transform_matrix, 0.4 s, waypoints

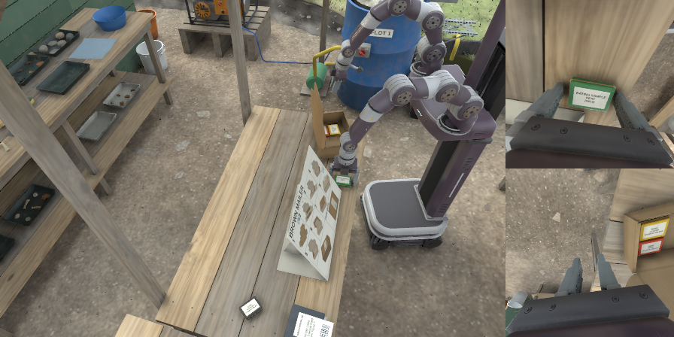R 475 -220 138, 21 0 -98, -1 100 0, 30. L 500 281 16, 2 10 -99, -97 23 0, 94. Base. Camera 800 1260 1288, 6 -65 -76, -100 0 -8
right matrix: -0.979 -0.007 0.205 0.475 -0.008 1.000 -0.003 -0.220 -0.205 -0.004 -0.979 0.138; gripper: 0.030
left matrix: -0.231 -0.973 0.020 0.500 -0.968 0.232 0.101 0.281 -0.103 0.004 -0.995 0.016; gripper: 0.094
base: 0.000 0.000 0.000

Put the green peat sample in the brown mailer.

right matrix: -0.979 -0.007 0.205 0.475 -0.008 1.000 -0.003 -0.220 -0.205 -0.005 -0.979 0.138
left matrix: -0.239 -0.971 0.019 0.500 -0.966 0.240 0.100 0.281 -0.102 0.005 -0.995 0.016; gripper: 0.065
